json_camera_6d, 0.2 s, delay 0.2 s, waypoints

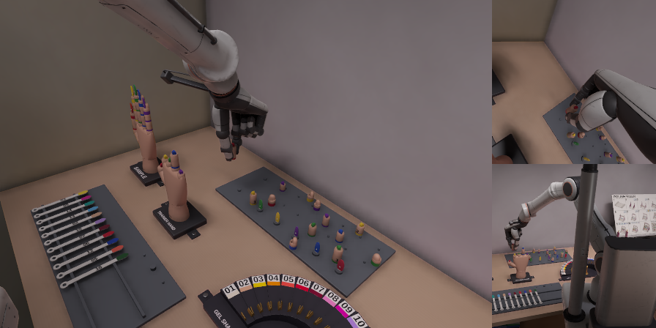R -34 -35 828, -2 87 50, 42 -44 79, 4, tips 21 48 176, 22 84 178, 10 64 90, -14 60 79, -31 59 73. Base. Camera 548, 2 -84 -54
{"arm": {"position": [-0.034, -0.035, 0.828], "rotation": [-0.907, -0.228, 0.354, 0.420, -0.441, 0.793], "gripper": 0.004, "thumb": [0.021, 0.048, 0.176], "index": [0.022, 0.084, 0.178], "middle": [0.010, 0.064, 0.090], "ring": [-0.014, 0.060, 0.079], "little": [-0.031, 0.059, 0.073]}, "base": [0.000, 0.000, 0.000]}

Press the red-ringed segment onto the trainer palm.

{"arm": {"position": [-0.059, -0.043, 0.811], "rotation": [-0.999, -0.036, 0.019, 0.034, -0.474, 0.880], "gripper": 0.000, "thumb": [0.022, 0.061, 0.172], "index": [0.024, 0.071, 0.174], "middle": [0.010, 0.063, 0.090], "ring": [-0.015, 0.060, 0.079], "little": [-0.030, 0.059, 0.073]}, "base": [0.000, 0.000, 0.000]}
